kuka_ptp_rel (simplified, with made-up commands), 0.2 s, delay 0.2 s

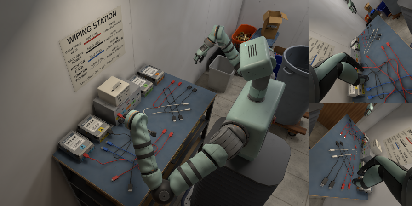R joints 33 52 15 117 134 -134 20, 418 -313 232, 16 -7 -98, 42 91 0, 8, tips 13 25 105, 13 54 105, 5 36 62. L joints 31 60 10 117 130 -120 13, 417 307 233, 15 8 -98, -42 91 1, 7, tips 13 -25 105, 13 -54 105, 5 -37 62. Torso joints 289. Base. Camera -31 859 1132, 38 -59 -71, -84 -54 0

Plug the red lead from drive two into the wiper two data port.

R: GRIP(7.9)
L: GRIP(7.4)
SET_base({forward 0.0, left -49.0, turn_left 0.10})
